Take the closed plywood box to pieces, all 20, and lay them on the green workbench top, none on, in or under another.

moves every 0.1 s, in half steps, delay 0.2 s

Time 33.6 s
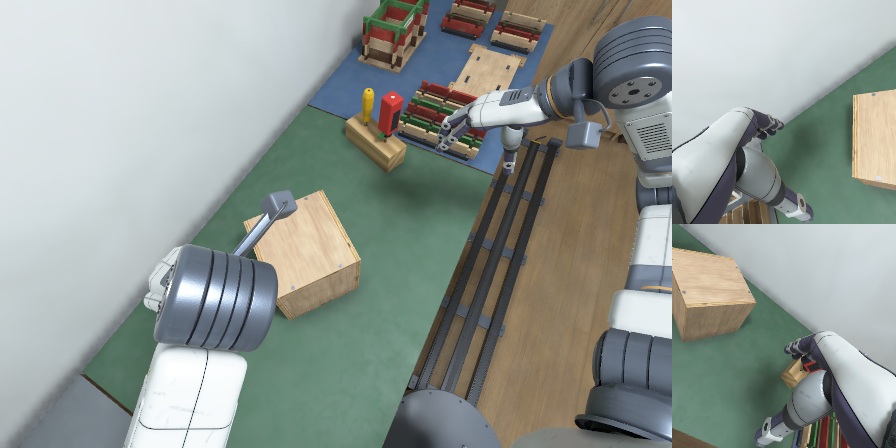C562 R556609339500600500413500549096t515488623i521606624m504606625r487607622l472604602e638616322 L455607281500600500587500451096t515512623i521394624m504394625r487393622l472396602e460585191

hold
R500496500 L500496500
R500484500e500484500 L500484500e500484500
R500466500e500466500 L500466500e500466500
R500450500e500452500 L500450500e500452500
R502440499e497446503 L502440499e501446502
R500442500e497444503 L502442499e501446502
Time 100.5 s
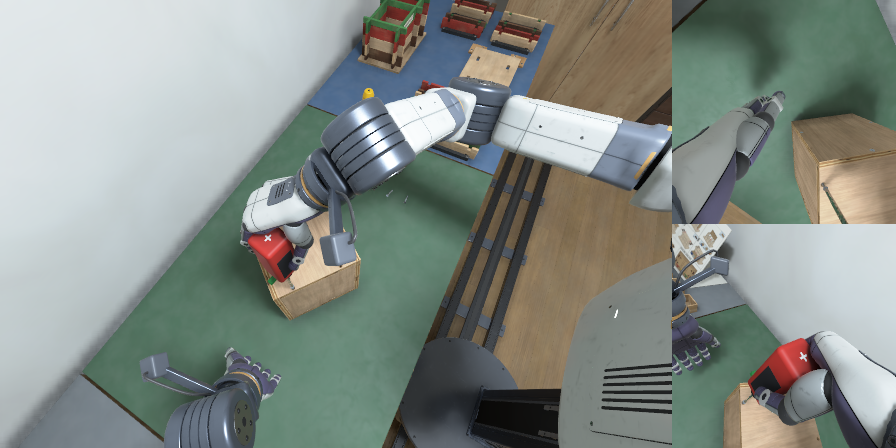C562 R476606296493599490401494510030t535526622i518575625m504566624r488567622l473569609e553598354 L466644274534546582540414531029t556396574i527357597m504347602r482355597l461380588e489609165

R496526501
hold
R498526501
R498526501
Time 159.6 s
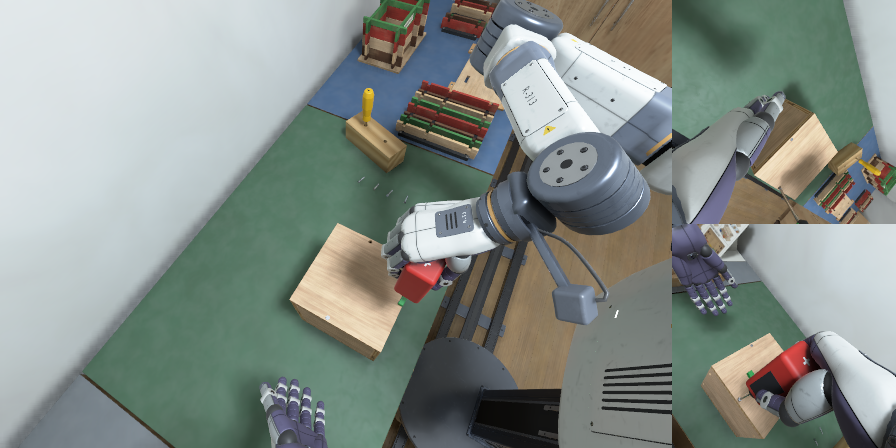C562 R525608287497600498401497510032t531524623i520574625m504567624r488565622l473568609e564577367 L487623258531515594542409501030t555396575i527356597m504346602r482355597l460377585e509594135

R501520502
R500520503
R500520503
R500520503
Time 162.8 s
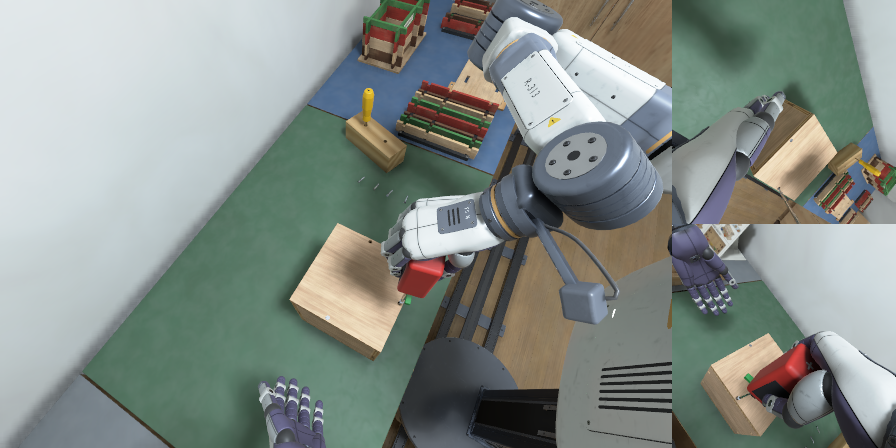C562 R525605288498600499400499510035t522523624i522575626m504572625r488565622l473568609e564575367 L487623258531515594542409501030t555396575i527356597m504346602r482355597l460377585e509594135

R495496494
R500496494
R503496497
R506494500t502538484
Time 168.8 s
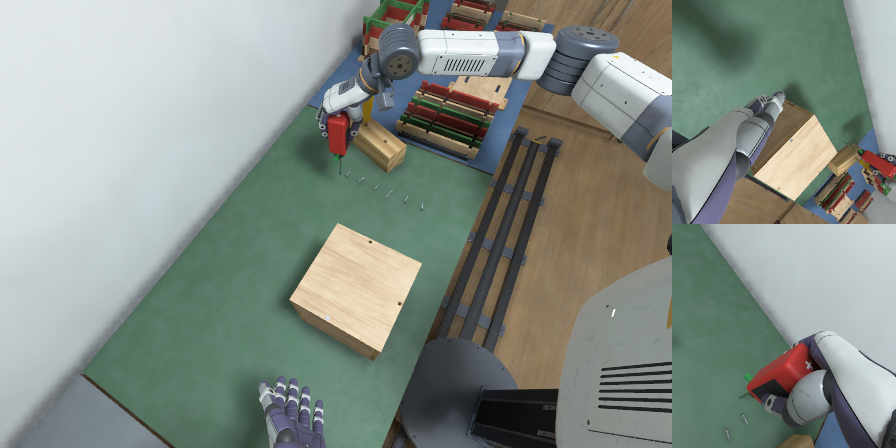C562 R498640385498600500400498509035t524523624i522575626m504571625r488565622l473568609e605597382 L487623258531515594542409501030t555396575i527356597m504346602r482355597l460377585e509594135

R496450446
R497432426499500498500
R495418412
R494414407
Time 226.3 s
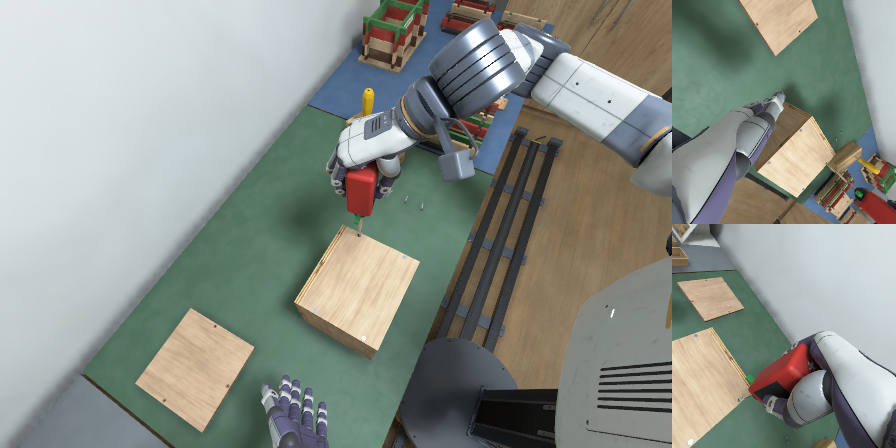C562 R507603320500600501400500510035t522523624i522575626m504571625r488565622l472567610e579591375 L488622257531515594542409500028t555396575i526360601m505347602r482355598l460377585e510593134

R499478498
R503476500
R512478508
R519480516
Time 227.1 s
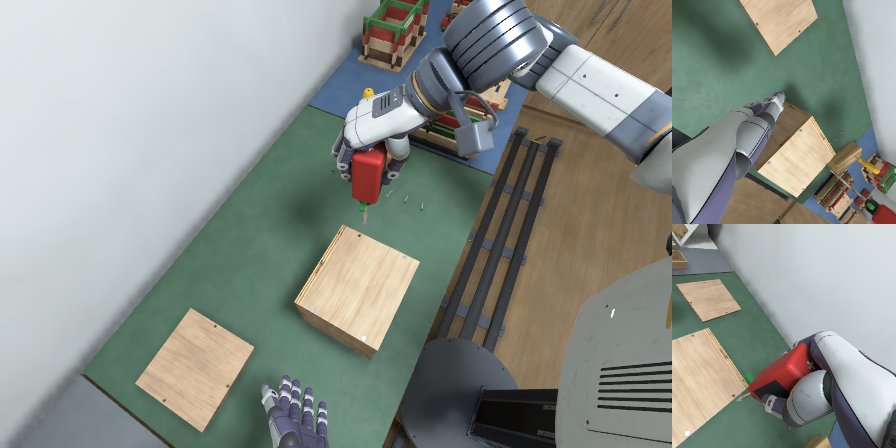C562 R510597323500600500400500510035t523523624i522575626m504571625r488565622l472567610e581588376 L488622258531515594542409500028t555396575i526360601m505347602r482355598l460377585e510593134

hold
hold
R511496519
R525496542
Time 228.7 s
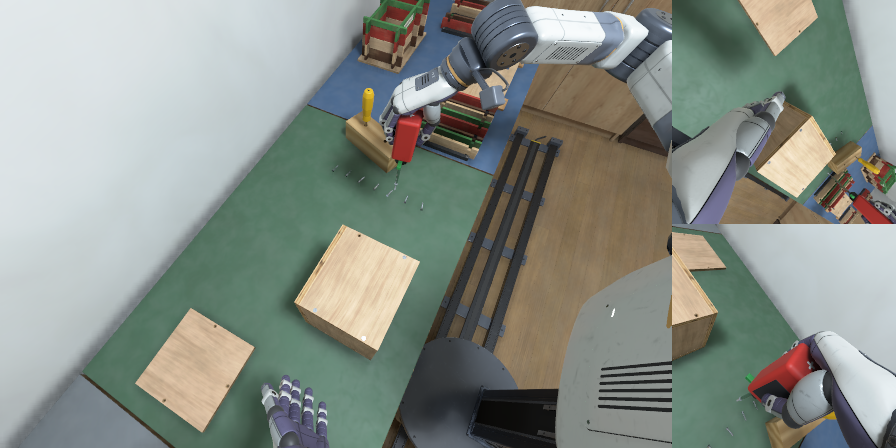C562 R533623365499600500400499509035t523523624i522575626m504571625r488565622l472567610e637590381 L488622257531515594542409500028t555396575i526359601m505347602r482355598l460377585e510592134

R545564580
R547564579
R544564576
R538560565
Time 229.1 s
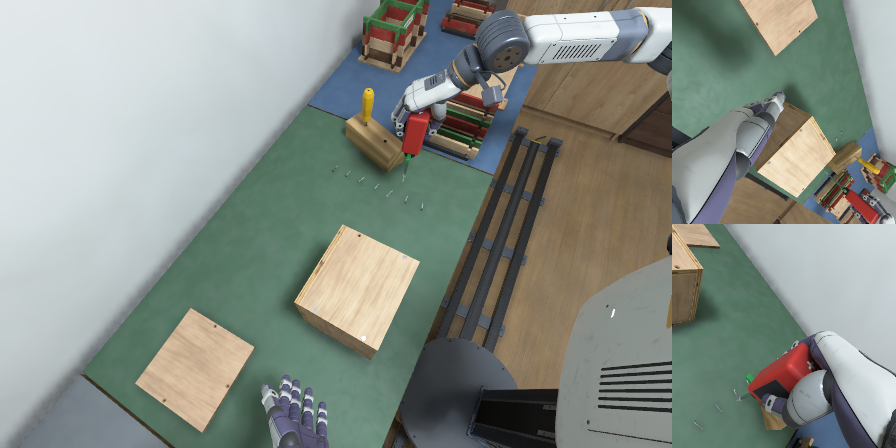C562 R542636380499600499400499509035t523523624i521575626m504571625r488565622l472567610e649584377 L488622257531515594542409500028t555396575i526359601m505347602r482355598l460377585e510592134

R525554544
R514544522 Li500501500
R504528505 Li501497496
R499516498
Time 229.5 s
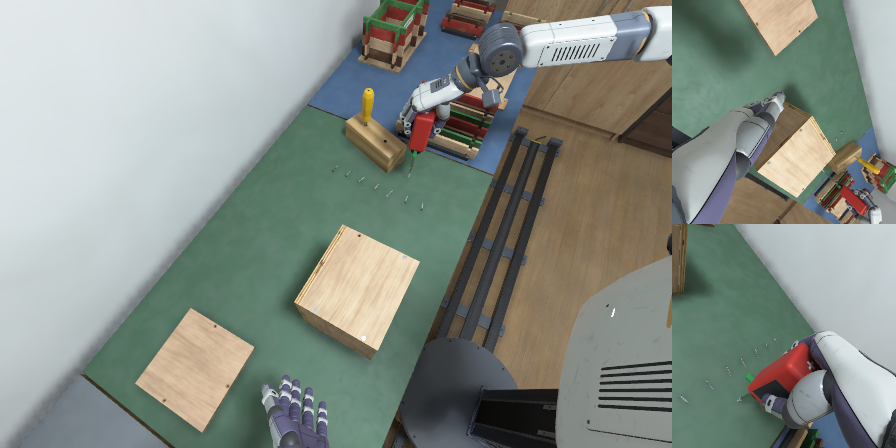C562 R547646389499600499400499509035t523523624i521575626m504571625r488565622l472567610e651582376 L488622258531515594542409501028t555396575i526360601m505347602r482356598l460377585e510592134

R495506491
R491502484
R488502476
R485502473 Li500501500
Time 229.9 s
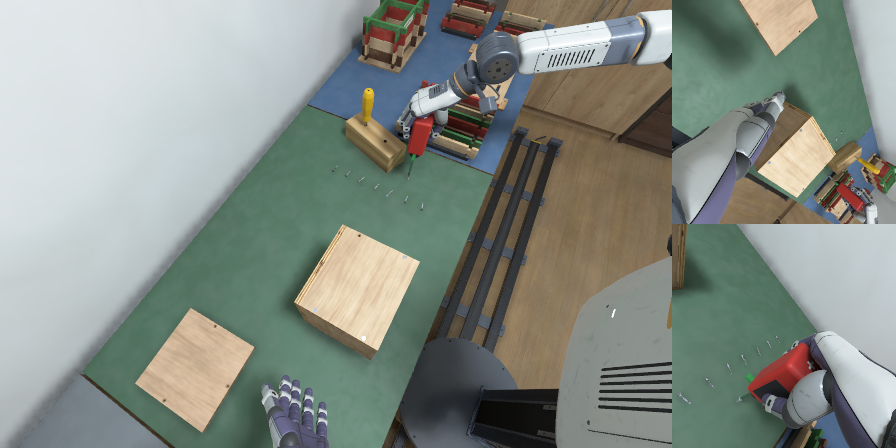C562 R547648388499600499400499509035t523523624i521575626m504571625r488565622l472567610e651583376 L488622257531515594542409500029t555396575i527359600m505347602r482355598l460377585e510592134

R485502471 Li500497496
R484500469
R481496469t501539484i498473492
R481484469
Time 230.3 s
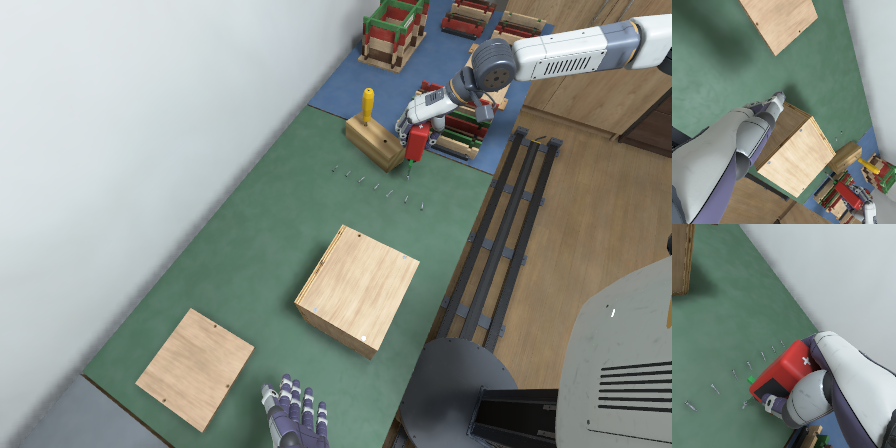C562 R544649383499600500400499509035t523523624i521575626m504571625r488565622l472567610e649585377 L488622257531515594542409500028t555396575i526360601m505347602r482356598l460377585e510592134

R480460464 Li500501500
R479440460 Li500497496
R484450469
R493474485
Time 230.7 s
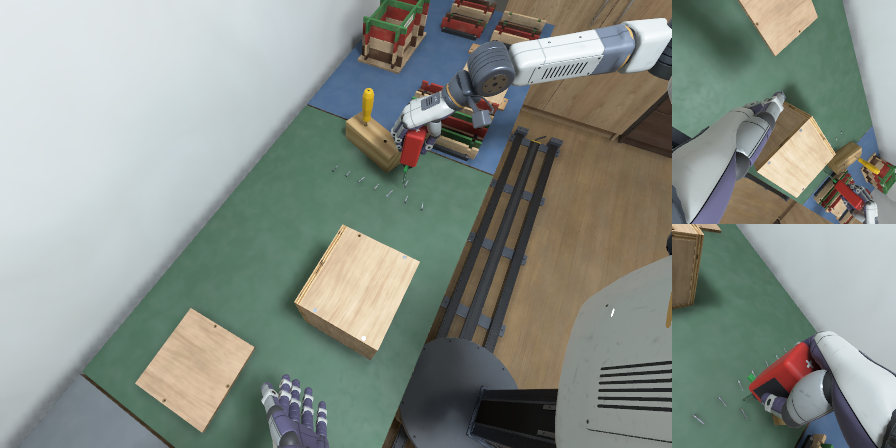C562 R540643377499600499400499509034t524523624i518575626m503570625r488565622l472567610e647587378 L488622258531515594542409500028t555396575i526361602m505347602r482356598l460377585e510592134

hold
Li500501500
Rt499538484
R499490490500498500500 Li501497496
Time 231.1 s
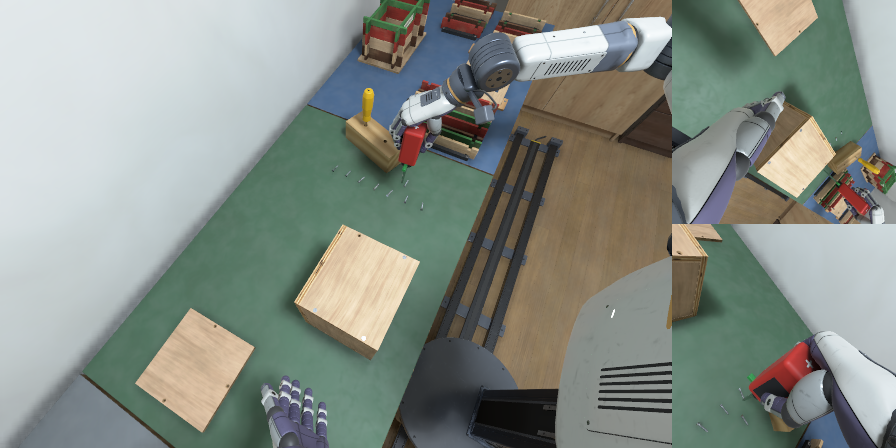C562 R539640375499600499400499509034t524523624i518575626m503570625r488565622l472567610e646587378 L488622258531515594542409500028t555396575i526361602m505347602r482356598l460377585e510592134

R495476470498494501500
R489456444498488501500
R484440424498482501500t498538484i502473492
R483428409497480500500e465506512
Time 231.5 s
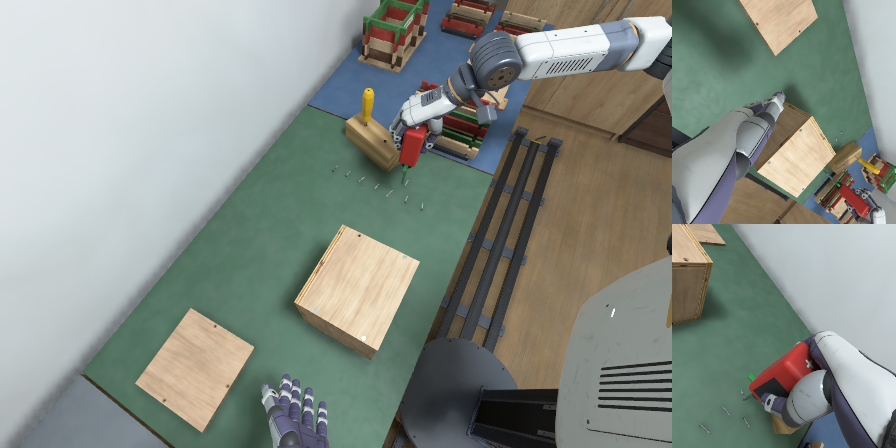C562 R538637370498600499400499506034t524523624i518575626m503570625r488565622l472567610e645588378 L488622257531515594542409500028t555396575i527360601m505347602r482355598l460377585e510592134

R483424404497478500500e456510514 Li500497496
R482424402497478500500
R482426402497478500500
R482424402496478498500
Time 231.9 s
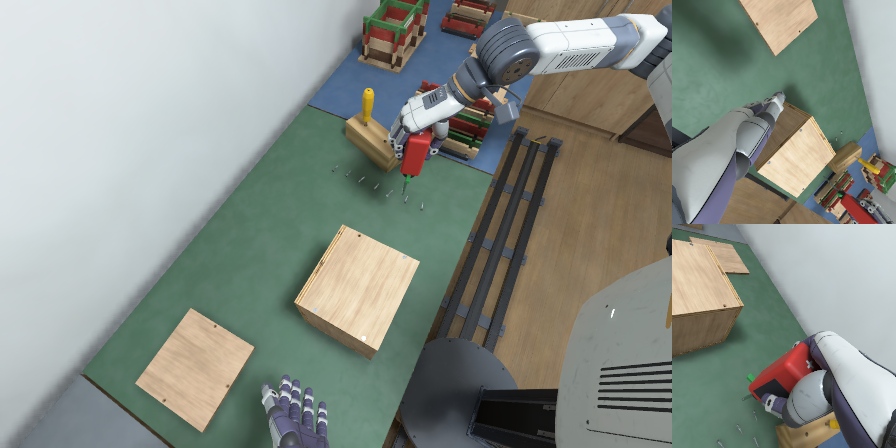C562 R535623352499600497400498492034t523523624i520575626m503570625r488565622l472567610e637590381 L488622257531515594542409500028t555396575i526360601m505347602r482355598l460377585e510593134

R482424402496478498500
R480426401497478500500t498538484m501487495
R480430401497478500500
R481442395497478500500
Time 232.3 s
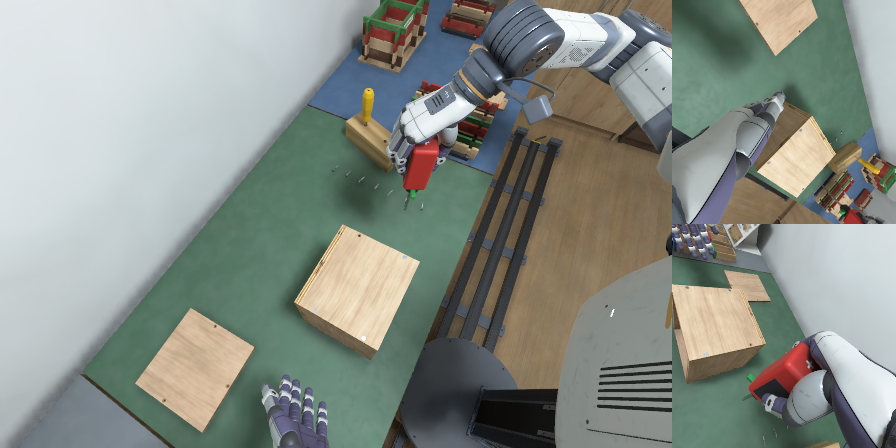C562 R531609334500600495403499478035t523523624i520575626m503571625r488565622l472567610e620593383 L488622258531515594542409500028t555396575i526360601m505347602r482355598l460377585e510593134

R481462392496480498500
R483486404497484500500
R487508432499490498500
R494514463500494500500
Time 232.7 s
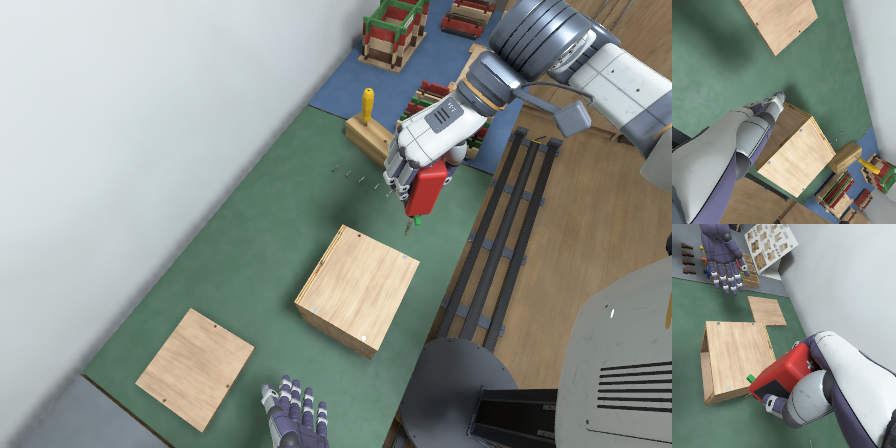C562 R528602314501600494406499465035t522523624i520575626m503571625r488565622l472567610e598592381 L488622257531515594542409500028t555396575i526360601m505347602r482355598l460377585e510593134

hold
R502502499
hold
hold
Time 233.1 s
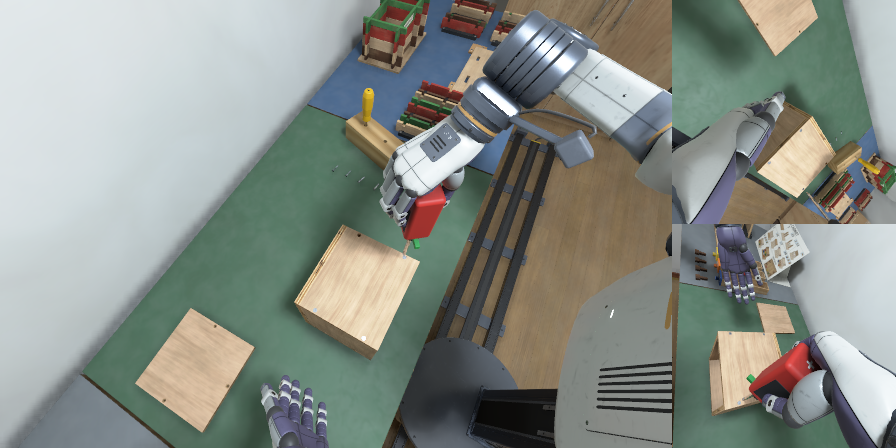C562 R527604309501600494407499463035t522523624i520575626m503571625r488565622l472567610e594593380 L488622258531515594542409500028t555396575i526360601m505347602r482355598l460377585e510593134

R504504499
R510508499
R510512499
R506508500
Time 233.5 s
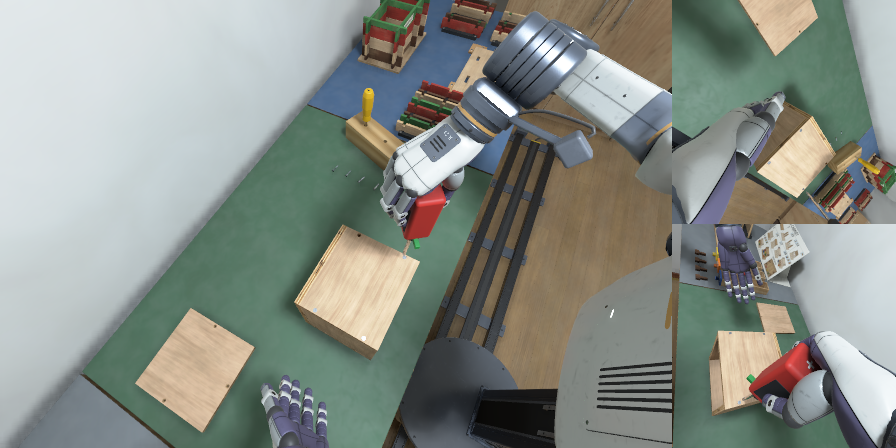C562 R528605309501600494407499463035t522523624i520575626m503571625r488565622l472567610e595594380 L488622257531515594542409500028t555396575i526360601m505347602r482355598l460377585e510593134

R503508500
R500506500
R500508500
R500508500
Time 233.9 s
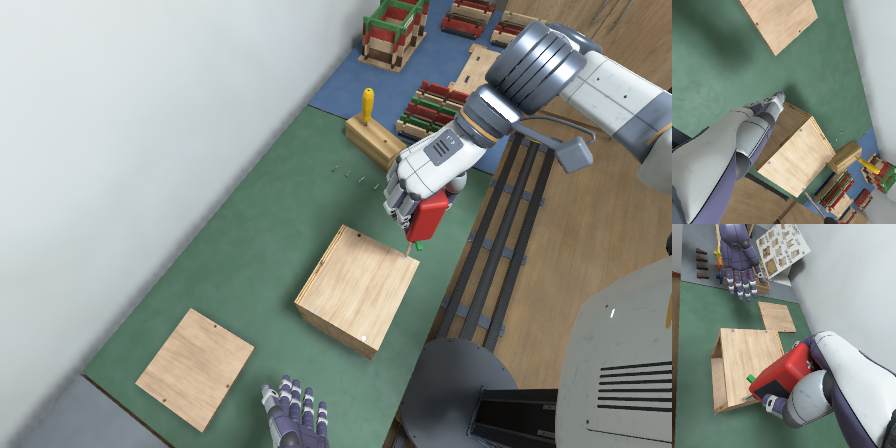C562 R528607309501600494407499463035t522523624i520575626m503571625r488565622l472567610e596595381 L488622257531515594542409500028t555396575i526359601m505347602r482355598l460377585e510593134

R502510499
R502514499
R502518499
R501522502
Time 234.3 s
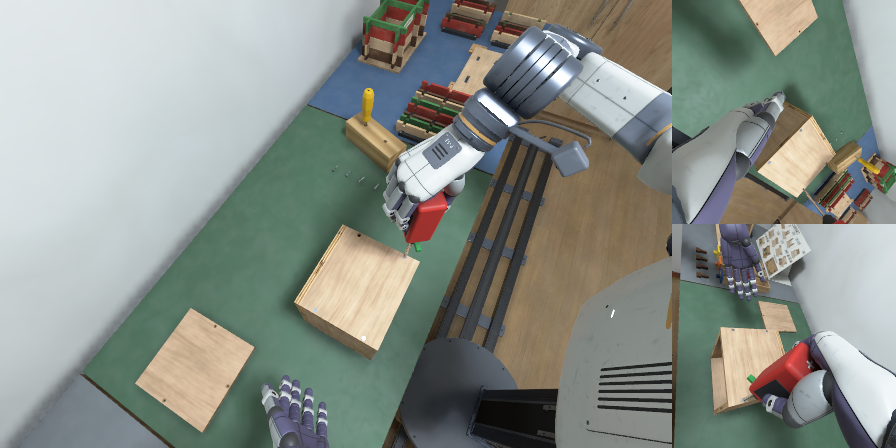C562 R528608309500600494407498463035t522523624i520575626m503571625r488565622l472567610e597596381 L488622257531515594542409500028t555396575i526359601m505347602r482356598l460377585e510593134

R501526502 Li500501500
R500526503 Li500497496
Rt493539485m501491498
hold
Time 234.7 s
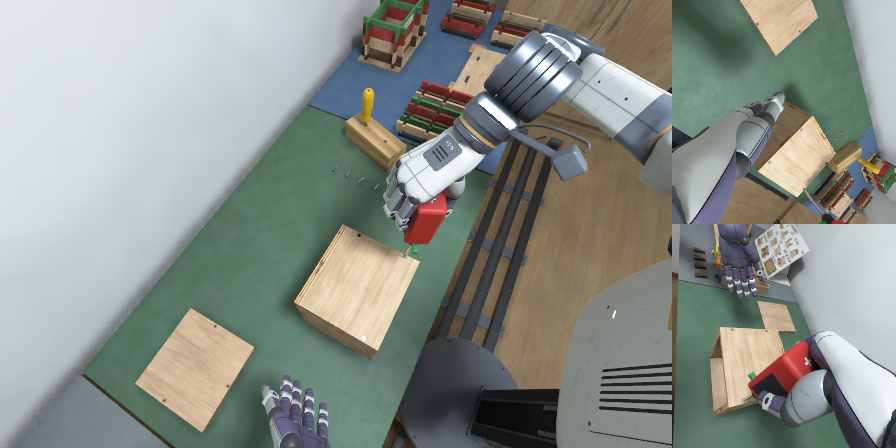C562 R528608309500600494407497464032t530524623i518574625m503567623r488565622l472567610e598596381 L489622257531515594542409500028t555396575i526361603m505347602r482356598l460377585e510593134

hold
hold
R500522500
Li500501500
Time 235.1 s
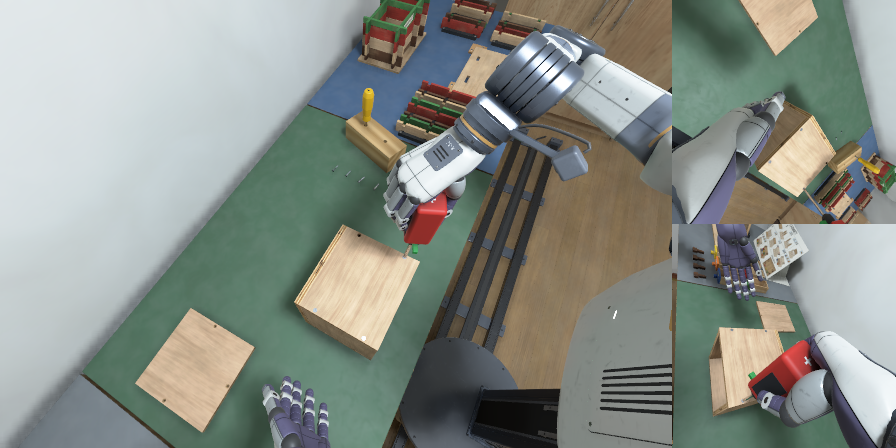C562 R528608309499600494407497464032t530524623i518574625m503567624r488565622l472567610e598596381 L489622257531515594542409500028t555396575i526359601m505347602r482355598l460377585e510593134

Li501497496
R501522502
hold
hold
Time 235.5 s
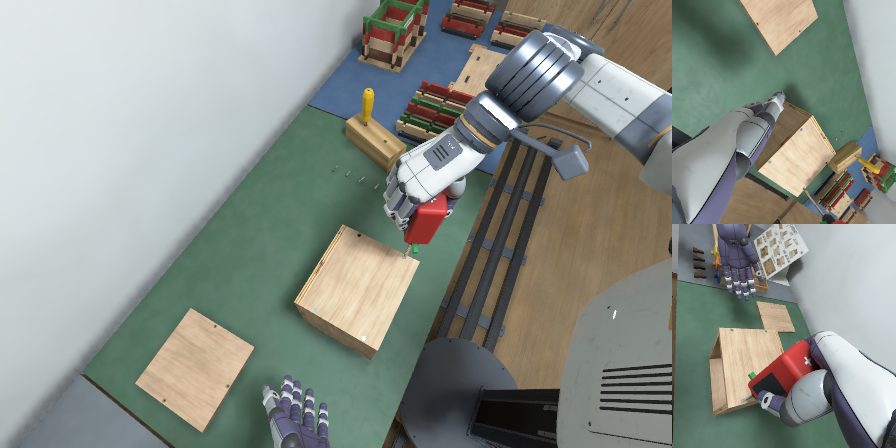C562 R528608309500600494407497464032t530524623i518574625m503567624r488565622l472567610e597596381 L489622257531515594542409500028t555396575i526360601m505347602r482356598l460377585e510593134

hold
Li500501500
Li500497496
hold
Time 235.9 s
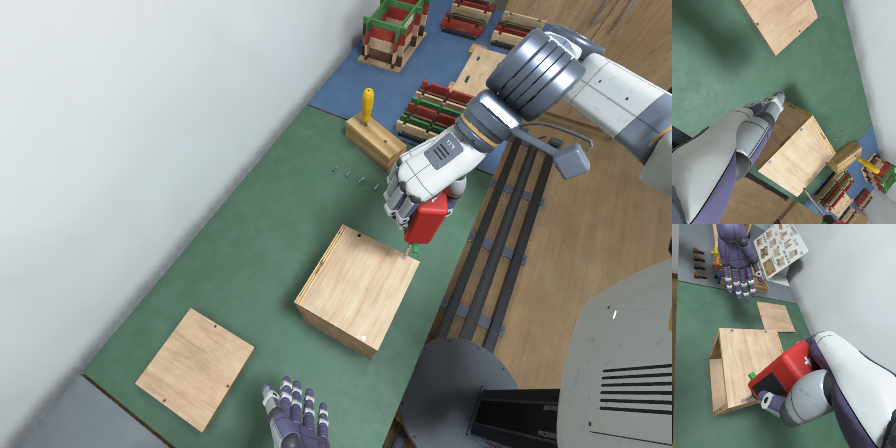C562 R529608309499600494407497464032t529524623i518574625m503567624r488565622l472567610e597596381 L489622257531515594542409500028t555396575i526361602m505347602r482355598l460377585e510593134

hold
R500524500
R500520500 Li500501500
Li500497496
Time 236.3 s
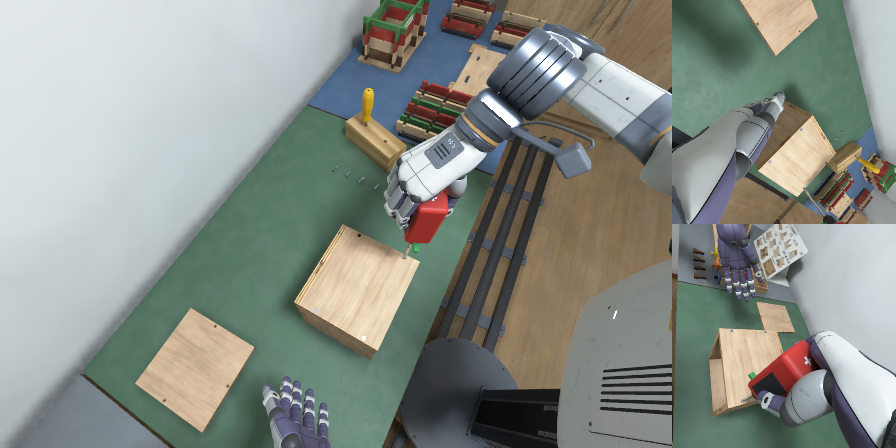C562 R529607309499600494407497464032t529524623i518574625m503568624r488565622l472567610e597596381 L489622257531515594542409500029t555396575i526359600m505347602r482355598l460377585e510593134

R500520503
hold
R501520502
R501520502 Li500501500
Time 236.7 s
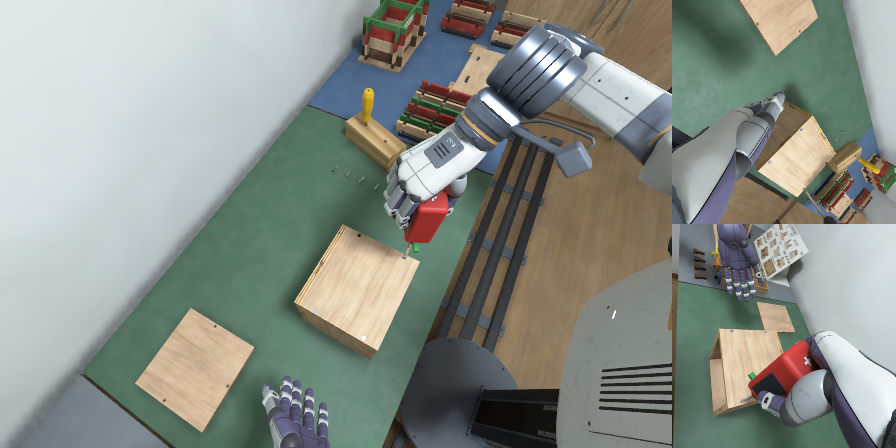C562 R528607309500600494407497463033t529524623i519574625m503568624r488565622l472567610e597596381 L489622257531515594542409500029t555396575i526359600m505347602r482356598l460377585e510593134

hold
R501520502 Li501497496
R501520502
R500520500
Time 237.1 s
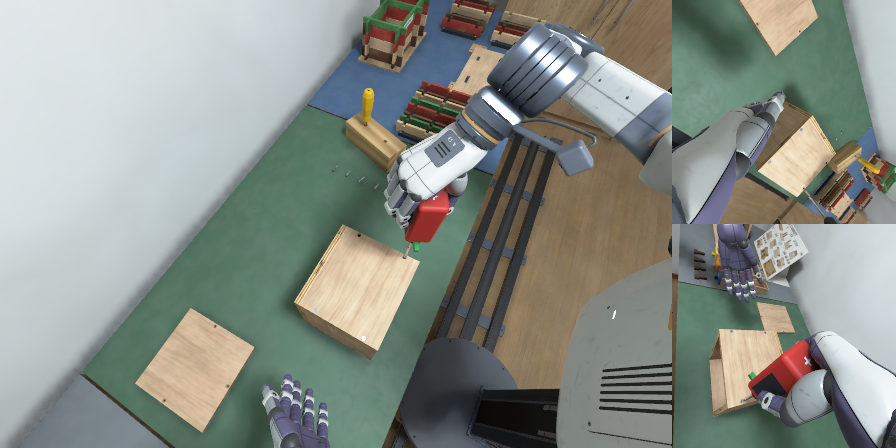C562 R529606309500600494407497463033t529523623i519574625m503568624r488565622l472567610e597595381 L489622257531515594542409500027t555396575i526362603m505347602r482356598l460377585e510593134

R500518500
hold
R500518503 Li500497496
hold
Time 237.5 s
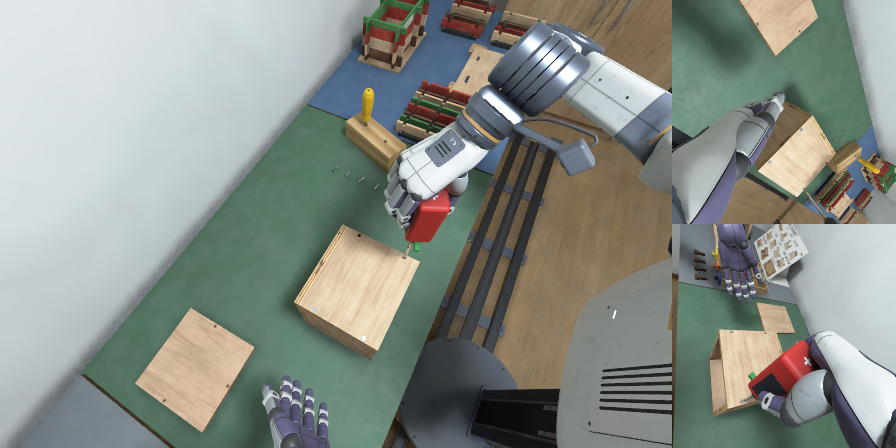C562 R529606309500600494407497463033t529523623i519574625m503568624r488565622l472567610e596595381 L489622257531515594542409500028t555396575i527360601m505347602r482356598l460377585e510593134

R501518502
R501518502
hold
hold
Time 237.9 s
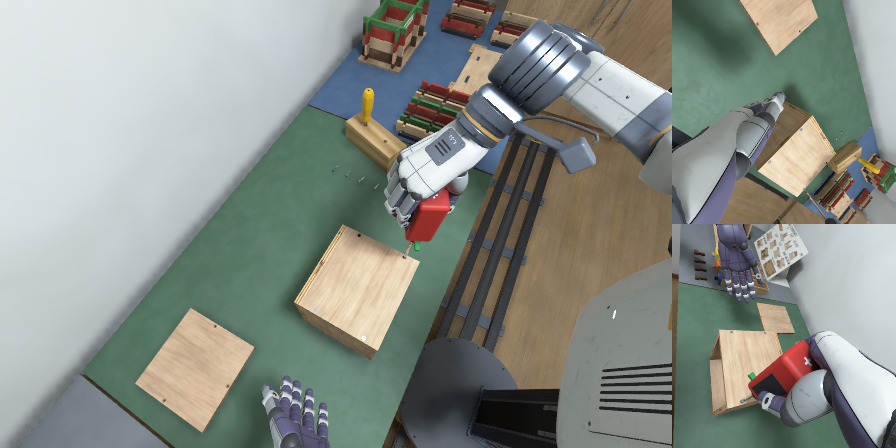C562 R529605309500600494407497463033t528523623i519574625m503568624r488565622l472567610e596595381 L489622257531515594542409500028t555396575i526360601m505347602r482356598l460377585e510593134

R501518502
hold
hold
hold
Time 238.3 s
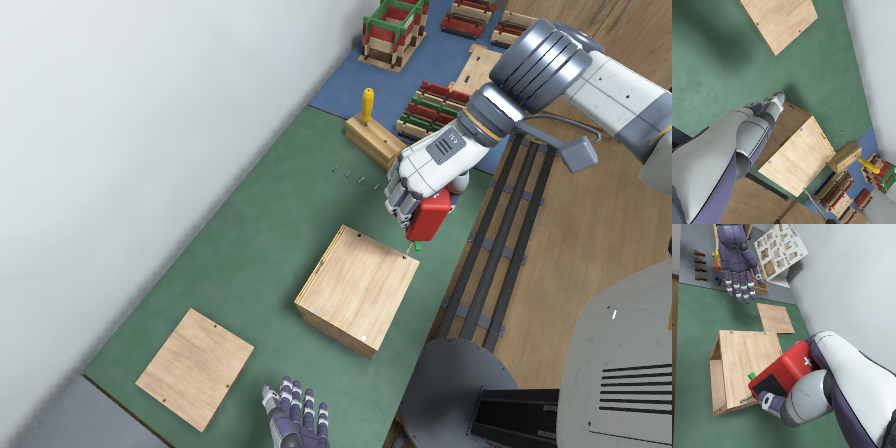C562 R529605309500600494407497463033t528523624i519574625m503568624r488565622l472567610e596595381 L489622257531515594542409500028t555396575i526360601m505347602r482356598l460377585e510593134

R500518503
R498512501
R498504501
R498500501
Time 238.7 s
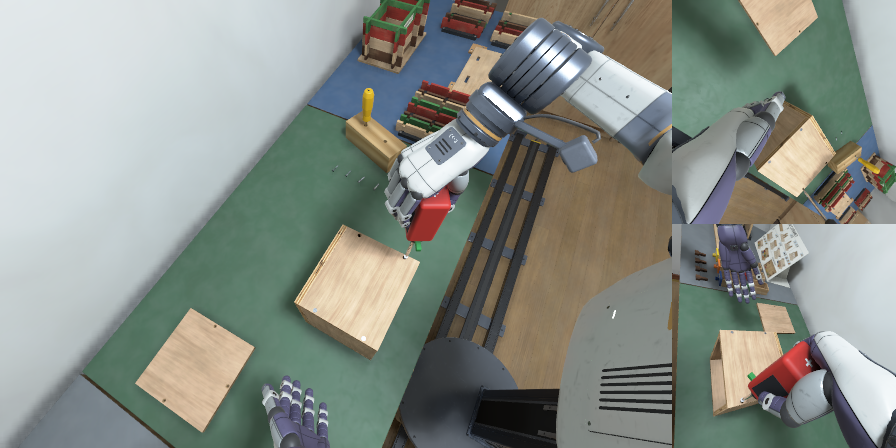C562 R529605309500600494407498463033t527523624i519574625m503568625r488565622l472567610e596595381 L488622257531515594542409500028t555396575i526360601m505347602r482356598l460377585e510593134

R497500503
R499500498
R502498496
R503498495
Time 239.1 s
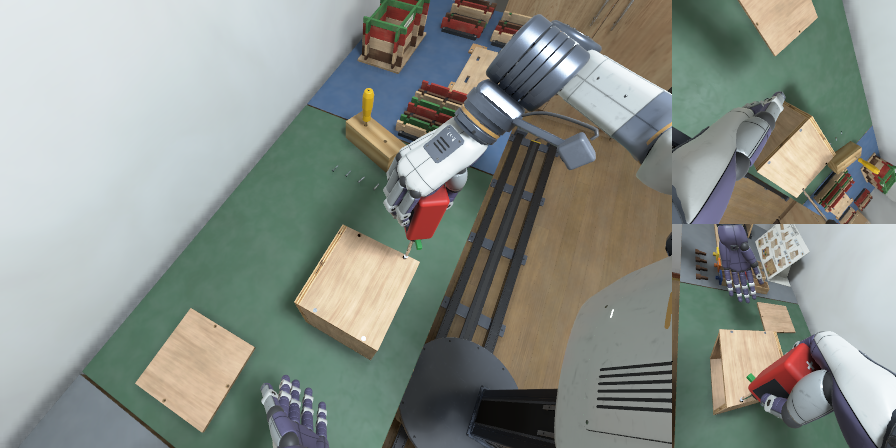C562 R528605309501600494407499463034t523523624i520574625m503570625r488565622l472567610e595594380 L488622257531515594542409500028t555396575i526360601m505347602r482356598l460377585e510593134

R504498499t500540484i500474493m501488496
R504496502
R502496506
R498496504
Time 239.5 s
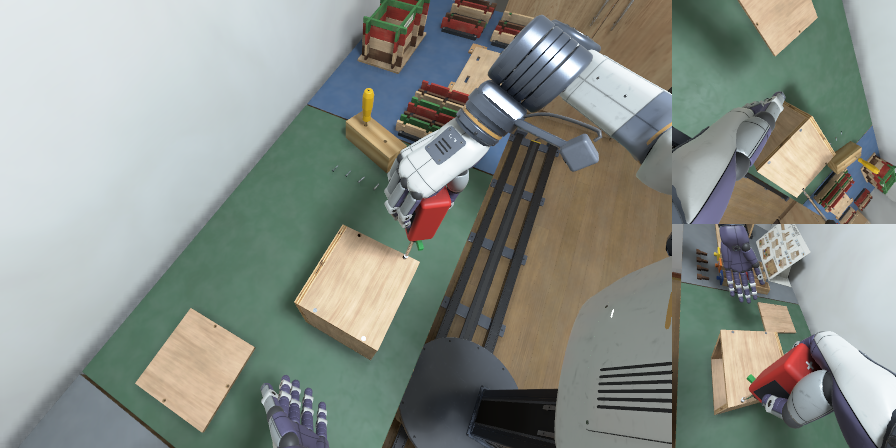C562 R529605309501600494407499463035t523523624i519575626m503571625r488565622l472567610e595594381 L488622257531515594542409500028t555396575i526360601m505347602r482356598l460377585e510593134

R497496503t502539483m501487495
R496494498
R496494495
R500496494
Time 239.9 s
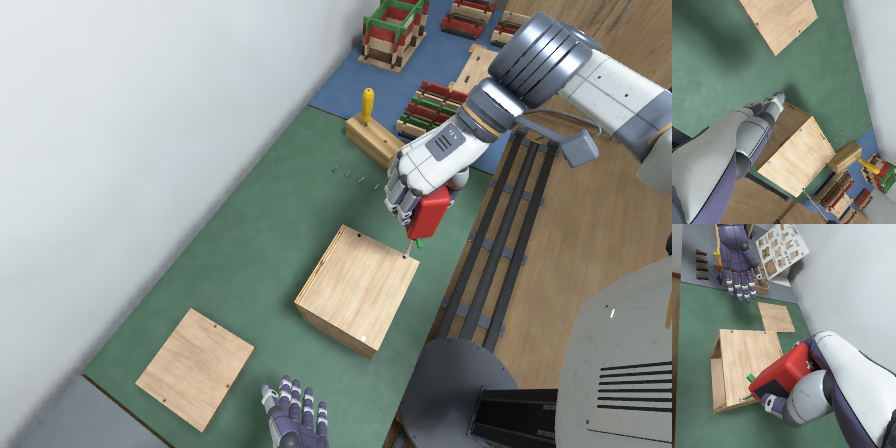C562 R529604310501600494407499463034t524523624i519575626m504570625r488565622l472567610e595594381 L488622257531515594542409500028t555396575i526359601m505347602r482356598l460377585e510593134

R505496496
R504494499
R501490502
R500486503t501539484 Li500501500
